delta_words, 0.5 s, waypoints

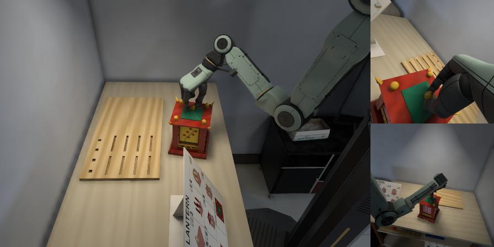R 49 629 830, -3 100 0, -91 -3 -42, 6, tips 20 38 149, 22 71 151, 8 55 76, -14 52 67. Base. Camera 846, 2 66 75, 100 -3 0

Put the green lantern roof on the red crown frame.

R up 16 open 11t500492500i499509500m500500502r500499503 B500500500
